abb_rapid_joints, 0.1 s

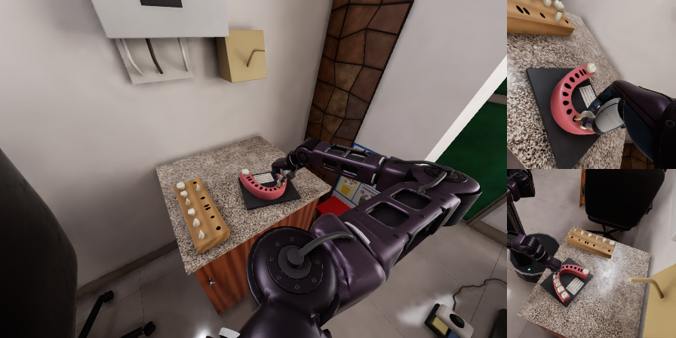R joints 89 138 -99 113 80 -45 0, 164 -572 98, -6 -10 -99, 91 -41 -1, 4, tips 14 28 104, 13 50 105, 6 38 52, -8 36 47, -18 35 42. Torso joints 570. Base. Head -69 39. Camera 80 -83 543, 29 -72 -63, -93 -37 0
MoveAbsJ [89.1,138.0,-98.9,112.9,80.0,-44.6,0.2], vmax, fine, tool0;
g_MoveTo 3.5;
Set_thumb [13.7,27.9,104.1];
Set_index [13.2,50.0,105.0];
Set_middle [5.9,38.1,52.4];
Set_ring [-8.1,35.9,46.7];
Set_little [-18.4,34.9,42.3];
Set_torso [570.3];
Set_base [0.0,0.0,0.0];
Set_head [-68.6,38.9];

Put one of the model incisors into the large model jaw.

MoveAbsJ [90.1,137.8,-101.5,112.6,78.2,-43.0,0.6], vmax, fine, tool0;
g_MoveTo 0.0;
Set_thumb [13.7,39.9,100.1];
Set_index [15.0,38.4,100.8];
Set_middle [5.8,38.1,52.3];
Set_ring [-8.2,35.2,47.4];
Set_little [-18.1,34.9,42.2];
Set_torso [569.3];
Set_base [0.0,0.2,0.0];
